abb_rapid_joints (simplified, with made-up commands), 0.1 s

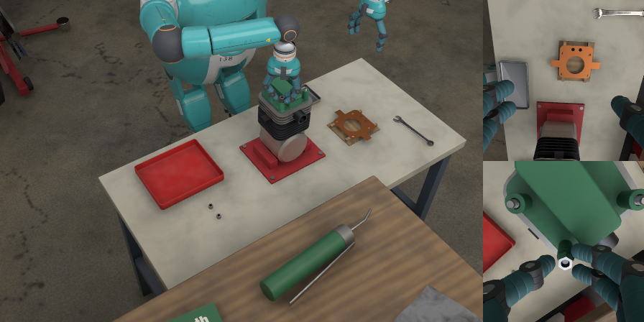R joints 124 52 -80 95 109 -92 19, 487 -70 299, -1 0 -100, 62 78 -1, 15, tips 0 -17 145, 12 16 146, -12 16 146. L joints 133 86 -93 107 -65 92 47, 455 278 338, 0 -1 -100, 100 -1 0, 95, tips 0 56 145, 12 -56 147, -12 -56 147. Torso joints 422. Base. Camera 1422 -826 1374, -55 36 -75, 56 83 -1
T_ROB_R: MoveAbsJ [123.8,52.0,-80.0,94.9,108.8,-91.5,18.6], v10, fine, tool0;
T_ROB_R: g_MoveTo 15.4;
T_ROB_R: Set_thumb [0.0,-16.8,145.4];
T_ROB_R: Set_index [11.5,15.6,146.0];
T_ROB_R: Set_middle [-11.5,15.7,146.1];
T_ROB_L: MoveAbsJ [133.2,86.2,-93.3,107.4,-65.4,92.5,47.4], v10, fine, tool0;
T_ROB_L: g_MoveTo 95.0;
T_ROB_L: Set_thumb [0.0,56.3,145.2];
T_ROB_L: Set_index [11.5,-55.8,146.6];
T_ROB_L: Set_middle [-11.5,-55.7,146.6];
Set_torso [422.1];
Set_base [0.0,0.0,0.0];

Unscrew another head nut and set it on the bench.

T_ROB_R: MoveAbsJ [125.7,52.4,-82.5,95.0,110.3,-89.8,47.5], v100, fine, tool0;
T_ROB_R: g_MoveTo 15.3;
T_ROB_R: Set_index [11.5,15.5,146.1];
T_ROB_R: Set_middle [-11.5,15.5,146.2];
T_ROB_L: MoveAbsJ [133.4,86.2,-93.2,107.4,-65.4,92.6,47.5], v10, fine, tool0;
T_ROB_L: g_MoveTo 94.6;
T_ROB_L: Set_thumb [0.0,57.1,145.4];
T_ROB_L: Set_index [11.5,-55.3,146.3];
T_ROB_L: Set_middle [-11.5,-55.3,146.3];
